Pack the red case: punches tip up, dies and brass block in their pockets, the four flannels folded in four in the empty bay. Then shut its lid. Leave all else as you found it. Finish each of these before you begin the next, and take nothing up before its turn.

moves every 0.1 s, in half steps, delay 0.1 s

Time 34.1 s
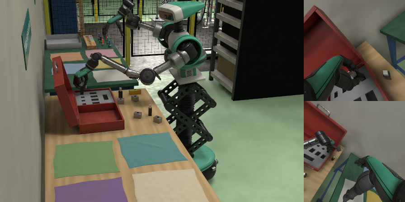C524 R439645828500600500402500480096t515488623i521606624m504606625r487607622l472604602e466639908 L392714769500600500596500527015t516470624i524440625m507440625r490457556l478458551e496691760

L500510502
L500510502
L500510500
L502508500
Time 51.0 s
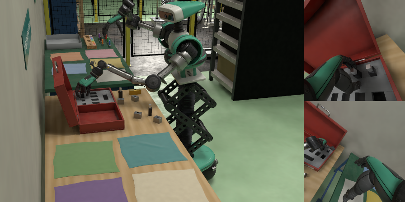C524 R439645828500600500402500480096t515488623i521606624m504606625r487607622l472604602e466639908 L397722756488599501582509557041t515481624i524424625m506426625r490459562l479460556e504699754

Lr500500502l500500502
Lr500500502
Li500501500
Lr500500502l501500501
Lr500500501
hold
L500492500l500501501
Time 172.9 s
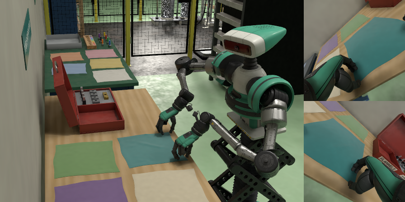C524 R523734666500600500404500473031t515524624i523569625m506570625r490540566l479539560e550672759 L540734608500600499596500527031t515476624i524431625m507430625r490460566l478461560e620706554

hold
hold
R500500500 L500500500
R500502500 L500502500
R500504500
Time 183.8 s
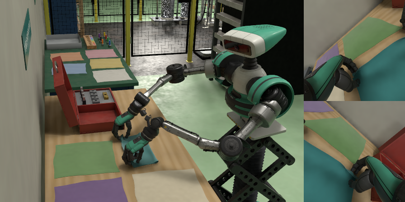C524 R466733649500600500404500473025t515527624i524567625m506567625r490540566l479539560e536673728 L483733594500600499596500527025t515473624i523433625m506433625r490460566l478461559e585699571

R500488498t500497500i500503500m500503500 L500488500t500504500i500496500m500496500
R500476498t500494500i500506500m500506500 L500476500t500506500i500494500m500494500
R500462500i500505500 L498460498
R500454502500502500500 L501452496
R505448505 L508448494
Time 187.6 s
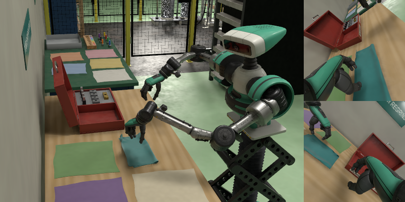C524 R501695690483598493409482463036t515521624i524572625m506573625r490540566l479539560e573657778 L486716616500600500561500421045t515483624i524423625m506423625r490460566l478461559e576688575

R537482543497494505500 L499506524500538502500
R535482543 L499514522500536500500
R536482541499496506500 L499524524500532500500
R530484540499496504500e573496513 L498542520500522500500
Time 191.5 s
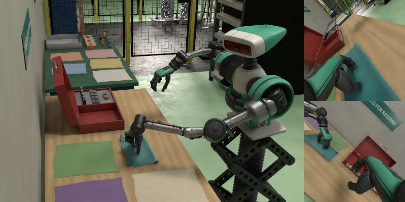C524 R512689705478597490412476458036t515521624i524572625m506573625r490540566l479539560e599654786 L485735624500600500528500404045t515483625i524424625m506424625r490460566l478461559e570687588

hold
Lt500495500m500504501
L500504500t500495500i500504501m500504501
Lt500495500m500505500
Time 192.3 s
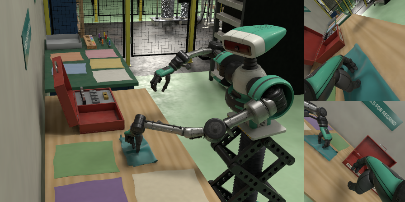C524 R512689705478597490412476458036t515521624i524572625m506573625r490540566l479539560e599654786 L485735624500600500528500404027t515475624i524432626m506434625r490460566l478461559e570687588

Lt500495500i500507500m500505500
Lt500494500i500507500m500505500
Li500507500m500505500
Lt500494500i500508500m500505500
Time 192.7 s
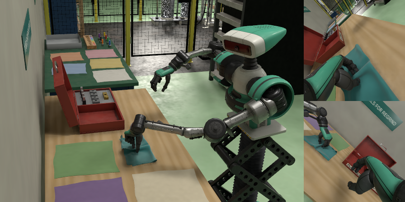C524 R512689705478597490412476458036t515521624i524572625m506573625r490540566l479539560e599654786 L485735624500600500528500404016t515470625i524439626m506440625r490460566l478461559e570687588

L502504498t500494500i500508499m500505500
Lt500494500i500508499m500505500
L500506498t500493499i500508498m500506499
Li499508498m500506499
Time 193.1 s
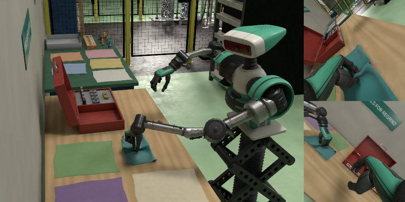C524 R512689705478597490412476458036t515521624i524572625m506573625r490540566l479539560e599654786 L485734624500600500528500404007t514467626i525445626m506445626r490460566l478461559e570687587

Lt500496499i499503499m500506499
L500504498m500506500
Lt501489497i498506498m500503498
Lt503475491i496512495m499508494r500499498l501499498
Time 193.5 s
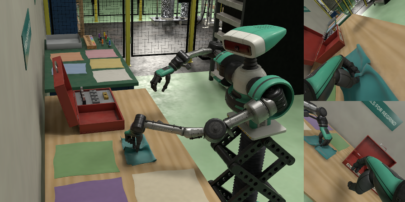C524 R512689705478597490412476458036t515521624i524572625m506573625r490540566l479539560e599654786 L485734624500600500528500404003t514467625i525447626m507450626r490460566l478461559e570687588

L500506498t505464483i494518492m498514490r500500497
Lt505462481i494518492m498515491l501499497
Lr500500497
L500504500i494515493r500500497l500500498
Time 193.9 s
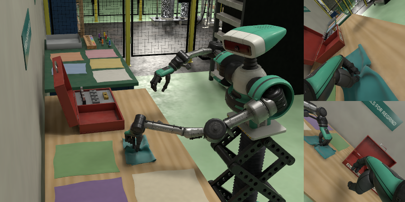C524 R512689705478597490412476458036t515521624i524572625m506573625r490540566l479539560e599654786 L485735624500600500528500404000t515464625i525452625m506452624r490460563l479460557e570687588

Lr500500497l500500498
Lt505462481r500500497l500500498
Li496516492l500499498
Lr500499497l500499498
Ll500499498
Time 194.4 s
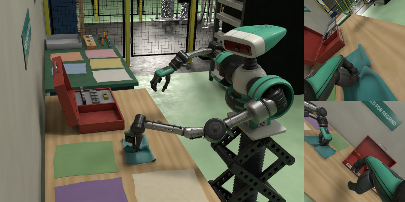C524 R512689705478597490412476458036t515521624i524572625m506573625r490540566l479539560e599654786 L485735624500600500528500404000t515463625i523451625m506452624r490460559l479460554e570687588

Lr500499498l500499498
hold
Lr500499499
hold
L500506500r499499499
Lr499499499
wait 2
R498500500 L500494500
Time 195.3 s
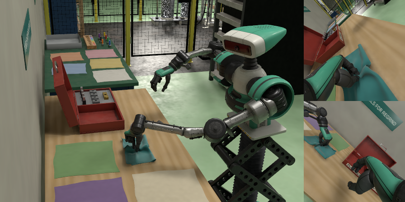C524 R512689705478597490412476458036t515521624i524572625m506573625r490540566l479539560e599654786 L485735624500600500528500404000t515463625i523451625m506451624r490458556l478458551e570687588

L502488498r500499500
L500474498
L500464500
L500456502
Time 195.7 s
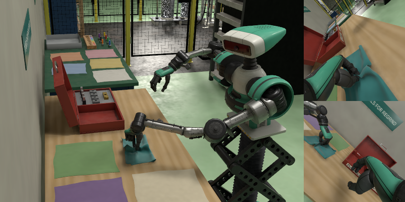C524 R512689704478597490412476458036t515521624i524572625m506573625r490540566l479539560e599654786 L485731624500600500528500404000t515463625i523451625m506451624r490457556l478458551e570687587

L502458500
L502458500
L500458500
L500466500
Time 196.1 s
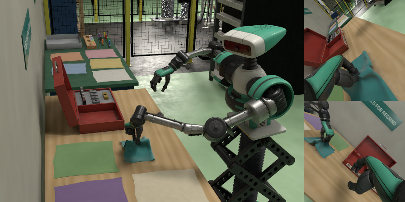C524 R512689704478597490412476458036t515521624i524572625m506573625r490540566l479539560e599654786 L485723624500600500528500404000t515463625i523451625m506451624r490457556l478458551e570685586

L500476500
L500488500
L500494500
hold
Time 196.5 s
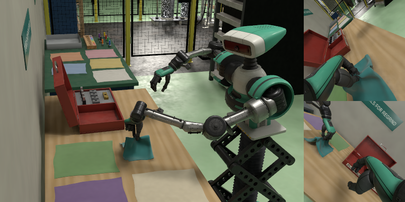C524 R512689704478597490412476458036t515521624i524572625m506573625r490540566l479539560e599654786 L485718624500600500528500404000t515463625i523451625m506451624r490457556l478458551e569683585

hold
L500486500
L502470500
L502450500
L500438500
L498430500
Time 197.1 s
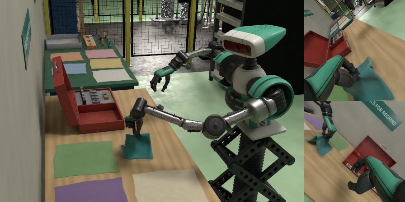C524 R512689704478597490412476458036t515521624i524572625m506573625r490540566l479539560e599654786 L485713624500600500528500404000t515463625i523451625m506451624r490457556l478458551e568681585

L496430501500498500500
L494438501502492500500
L490446500503484503500
L488456499505474503500
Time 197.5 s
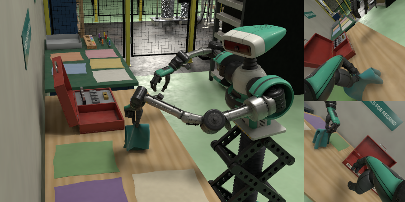C524 R512689704478597490412476458036t515521624i524572625m506573625r490540566l479539560e599654786 L484701624500600500529500404000t515463625i523451625m506451624r490457556l478458551e566675585

L486462499507468504500t505463481
L484468500509466504500
L482472500509466506500e508506481
L479474501509466506500
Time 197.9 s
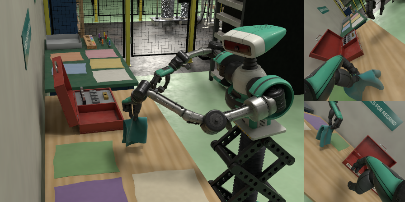C524 R512689704478597490412476458036t515521624i524572625m506573625r490540566l479539560e599654786 L482692624497600504546505411000t515463625i523451625m506451624r490457556l478458551e567675583

L475478501509466506500
L475482502507466506500
L475484502507464506500
L479488501505464507500
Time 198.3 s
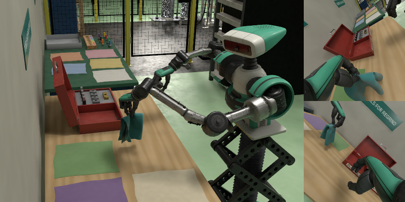C524 R512689704478597490412476458036t515521624i524572625m506573625r490540566l479539560e599654786 L476687625491599509568513427000t515463625i523451625m506451624r490457556l478458551e568676581

L481492502502466509500
L483494502502466509500
L481494502502466509500
L481494504502464509500
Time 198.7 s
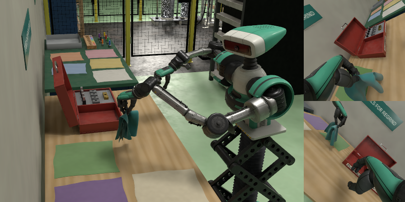C524 R512689704478597490412476458036t515521624i524572625m506573625r490540566l479539560e599654786 L472685625484598508583518447000t515463625i523451625m506451624r490457556l478458551e569678580

L479494503502464509500
L479496503502466509500
L477498503502466509500
L476496505502466509500
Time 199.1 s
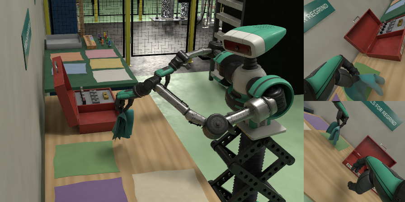C524 R512689704478597490412476458036t515521624i524572625m506573625r490540566l479539560e599654786 L467684625476597505592524469000t515463625i523451625m506451624r490457556l478458551e569679581

L476496505502464509500
L476496505500464508500
L476496505500466508500
L477498503502466509500
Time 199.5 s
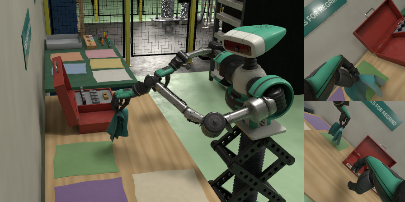C524 R512689704478597490412476458036t515521624i524572625m506573625r490540566l479539560e599654786 L462684626470595500595530493000t515463625i523451625m506451625r490457556l478458551e567679586

L479498503502466509500
L481498504500468508500
L483498504501474506500e490482526
L487498503501480504500e492482517
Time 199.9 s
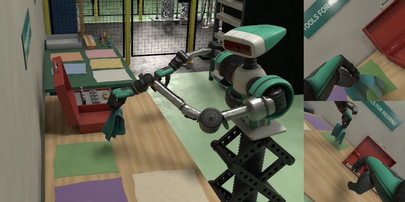C524 R512689704478597490412476458036t515521624i524572625m506573625r490540566l479539560e599654786 L457683626466594493592535515000t514463625i523452625m506451625r490457556l478458551e565677592

L491498502501486504500e494484509
L496500499
L498498500
hold
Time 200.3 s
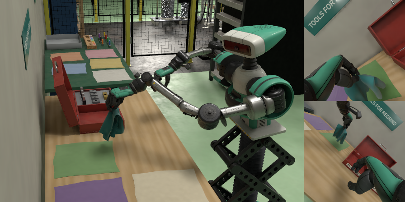C524 R512689704478597490412476458036t515521624i524572625m506573625r490540566l479539560e599654786 L455683626464593490589538525000t514463625i523452625m506451625r490457556l478458551e564674595

hold
hold
hold
hold
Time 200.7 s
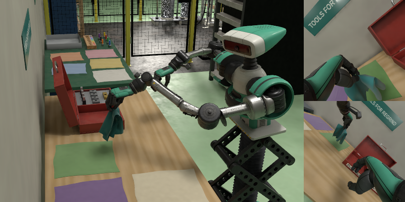C524 R512689704478597490412476458036t515521624i524572625m506573625r490540566l479539560e599654786 L455683627464593490589538525000t514463625i523452625m506451625r490457556l478458551e564674595

hold
L502500500
hold
L500500500
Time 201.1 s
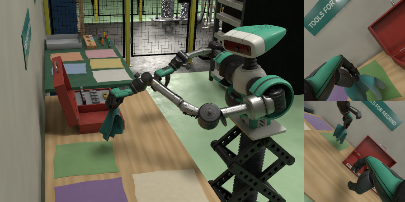C524 R512689704478597490412476458036t515521624i524572625m506573625r490540566l479539560e599654786 L455683627464593490589538525000t514463625i523452625m506451625r490457556l478458551e564674595

hold
hold
hold
hold
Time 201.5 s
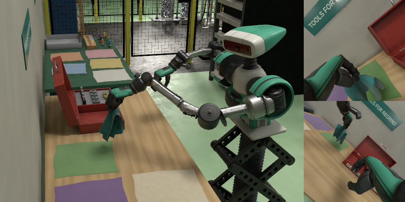C524 R512689704478597490412476458036t515521624i524572625m506573625r490540566l479539560e599654786 L455683627464593490589538525000t514463625i523452625m506451625r490457556l478458551e564674595

hold
hold
hold
hold
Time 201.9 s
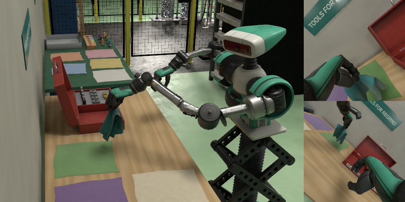C524 R512689704478597490412476458036t515521624i524572625m506573625r490540566l479539560e599654786 L455683627464593490589538525000t514463625i523452625m506451625r490457556l478458551e564674595

hold
hold
hold
hold
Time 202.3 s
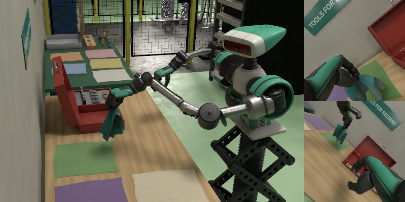C524 R512689704478597490412476458036t515521624i524572625m506573625r490540566l479539560e599654786 L455683627464593490589538525000t514463625i523452625m506451625r490457556l478458551e564674595

hold
hold
hold
B501494500
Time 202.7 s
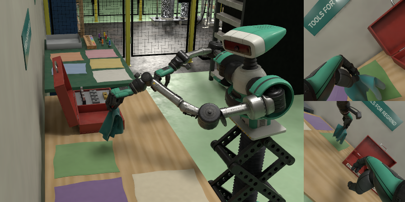C524 R512689704478597490412476458036t515521624i524572625m506573625r490540566l479539560e599654786 L455683627464593490589538525000t514463625i523452625m506451625r490457556l478458551e564674595

B504485500
R499500504498500500500 L499500504 B507473500
B509463500
B511452500
